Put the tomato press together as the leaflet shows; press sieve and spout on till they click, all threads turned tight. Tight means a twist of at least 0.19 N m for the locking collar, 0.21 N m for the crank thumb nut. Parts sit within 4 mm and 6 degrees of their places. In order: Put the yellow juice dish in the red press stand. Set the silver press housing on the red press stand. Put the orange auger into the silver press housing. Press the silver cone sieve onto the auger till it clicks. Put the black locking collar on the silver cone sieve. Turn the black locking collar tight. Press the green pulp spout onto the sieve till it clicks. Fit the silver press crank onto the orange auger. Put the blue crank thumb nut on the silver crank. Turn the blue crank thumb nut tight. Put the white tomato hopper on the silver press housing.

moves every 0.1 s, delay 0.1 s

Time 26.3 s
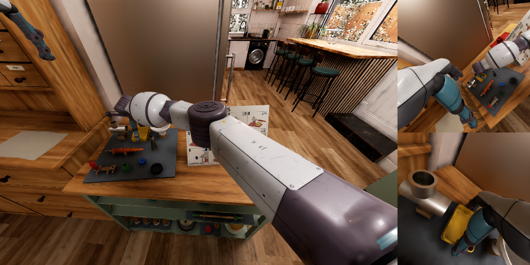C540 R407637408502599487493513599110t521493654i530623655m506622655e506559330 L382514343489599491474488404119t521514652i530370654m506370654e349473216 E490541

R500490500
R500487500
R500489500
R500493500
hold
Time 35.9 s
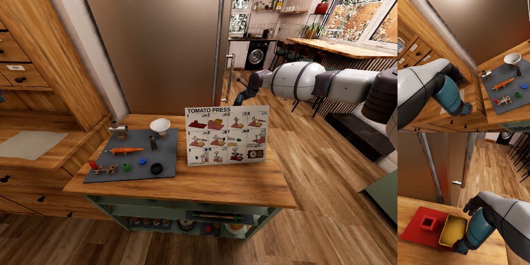C540 R559615438463591481523529593095t521500653i530616654m506616655e620532321 L369537317489598517517518403065t522484653i530399655m506399654e330546196 E490541

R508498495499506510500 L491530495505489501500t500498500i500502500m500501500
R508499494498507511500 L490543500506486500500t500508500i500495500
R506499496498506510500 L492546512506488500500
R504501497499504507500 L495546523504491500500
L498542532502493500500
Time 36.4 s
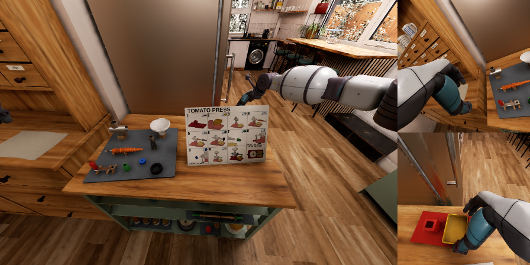C540 R561614436446582483527536589095t521500653i530616654m506616655e627536316 L364554318486596525536528411059t522481653i530402654m506401654e335576198 E490541

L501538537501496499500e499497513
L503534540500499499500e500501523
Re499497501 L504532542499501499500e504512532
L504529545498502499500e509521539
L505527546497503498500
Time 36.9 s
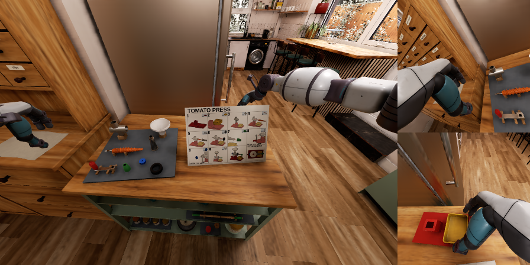C540 R561614435444581483527537589095t521500653i530616654m506616655e628536315 L366574337486596525541528414062t522483653i530401654m506401654e336578207 E490541

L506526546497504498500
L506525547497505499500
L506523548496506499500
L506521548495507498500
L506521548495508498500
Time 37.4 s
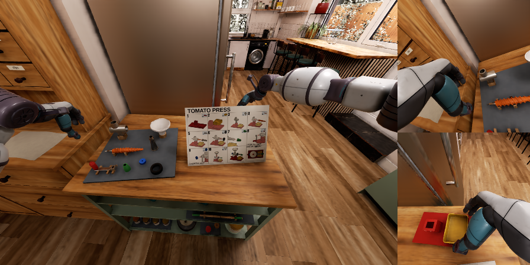C540 R561615435444581483527537589095t521500653i530616654m506616655e628536315 L370587363491598519535521409062t522483653i530401654m506401654e344591232 E490541

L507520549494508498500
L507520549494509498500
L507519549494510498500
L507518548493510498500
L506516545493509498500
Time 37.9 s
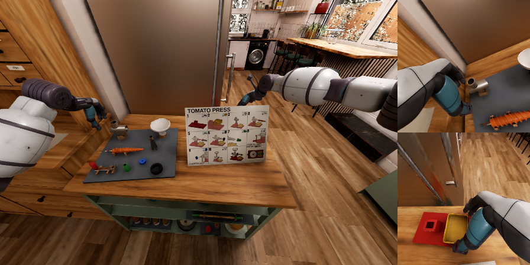C540 R561615435444581483527537589095t521500653i530616654m506616655e628535315 L375597389497600509520509402062t522483653i530401654m506401654e356594257 E490541

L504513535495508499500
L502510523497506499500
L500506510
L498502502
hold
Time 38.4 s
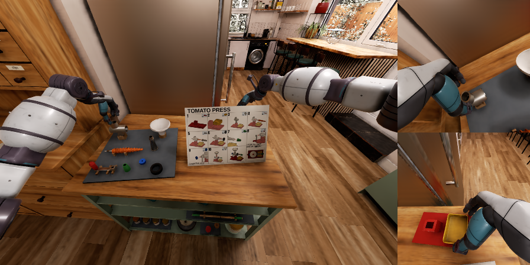C540 R561615435444581483527537589095t521500653i530616654m506616655e628535315 L378603405500600500508500400062t522483653i530401654m506401654e365590273 E490541

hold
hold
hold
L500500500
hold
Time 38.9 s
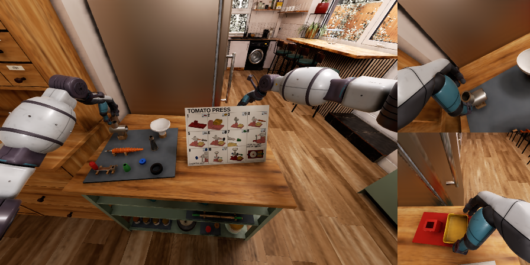C540 R561615435444581483527537589095t521500653i530616654m506616655e628536315 L377603405500600500508500400062t522483653i530401654m506401654e365591273 E490541

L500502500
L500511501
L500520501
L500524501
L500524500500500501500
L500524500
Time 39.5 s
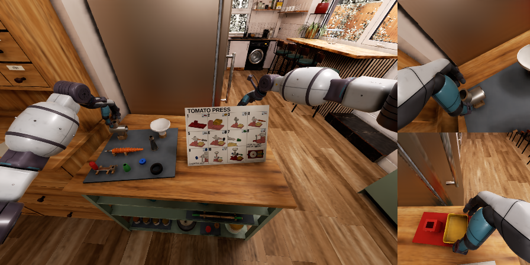C540 R561615435444581483527537589095t521500653i530616654m506616655e628536315 L377610405500600500508500400062t522483653i530401654m506401654e366593272 E490541

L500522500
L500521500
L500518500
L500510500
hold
